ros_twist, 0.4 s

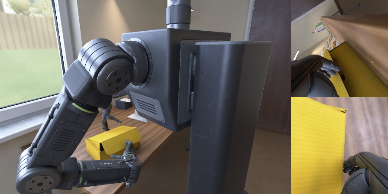R 540 -50 101, -38 -52 -77, 46 61 -64, 81, tips 12 -7 104, 14 90 103, 3 85 105, -11 86 102, -24 85 87. L 342 35 76, 96 17 -22, -18 98 0, 80, tips 13 7 104, 20 -86 105, 3 -86 105, -11 -86 102, -23 -84 88. Base. Camera -259 385 552, 73 -62 -29, -65 -76 -1

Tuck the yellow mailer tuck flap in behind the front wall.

right_twist: {linear: {x: 0.000, y: 0.000, z: 0.000}, angular: {x: 0.00, y: 0.00, z: 0.00}}
right_gripper: {position: 0.077}
right_thumb: {thumb_x: 0.000, thumb_y: 0.000, thumb_z: 0.000}
right_index: {index_x: 0.007, index_y: -0.006, index_z: 0.001}
right_middle: {middle_x: 0.000, middle_y: 0.000, middle_z: 0.000}
right_ring: {ring_x: 0.000, ring_y: 0.000, ring_z: 0.000}
right_little: {little_x: 0.000, little_y: 0.000, little_z: 0.000}
left_twist: {linear: {x: 0.051, y: 0.000, z: 0.049}, angular: {x: 0.00, y: 0.00, z: 0.00}}
left_gripper: {position: 0.080}
left_thumb: {thumb_x: 0.000, thumb_y: 0.000, thumb_z: 0.000}
left_index: {index_x: -0.005, index_y: 0.000, index_z: 0.001}
left_middle: {middle_x: 0.000, middle_y: 0.000, middle_z: 0.000}
left_ring: {ring_x: 0.000, ring_y: 0.000, ring_z: 0.000}
left_little: {little_x: 0.000, little_y: 0.000, little_z: 0.000}
cmd_vel: {linear: {x: 0.000, y: 0.000}, angular: {z: 0.000}}
